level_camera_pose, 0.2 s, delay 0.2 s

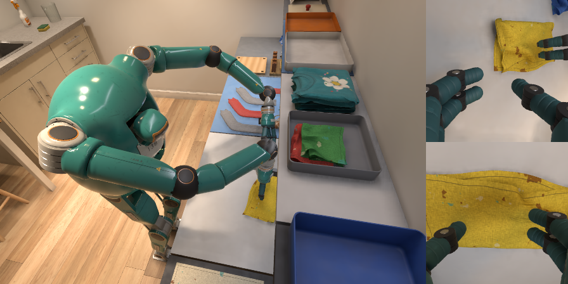R 144 818 535, 5 100 3, 31 -4 95, 68, tips 0 -43 146, 12 42 147, -12 42 146. L 191 789 729, -2 74 -68, -51 -59 -63, 31, tips 0 25 145, 12 -23 147, -12 -23 146. Base. Camera 877, -5 71 70, 100 7 0
R536705384505600503531496595068t500500500i500500500m500500500 L548697432498574432449441437031t500500500i500500500m500500500 B500500500

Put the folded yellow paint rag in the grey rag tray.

R539708385501600503540496592068 Li500499500
